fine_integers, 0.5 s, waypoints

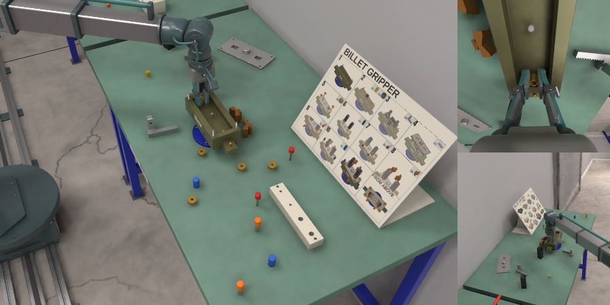R 709 -513 83, 0 1 -100, -100 2 0, 13. Base. Camera 264 -1537 1027, 32 61 -73, 89 -46 0
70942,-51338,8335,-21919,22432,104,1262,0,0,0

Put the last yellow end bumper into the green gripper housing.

70942,-51337,8335,-21920,22433,104,2785,0,-1,-1
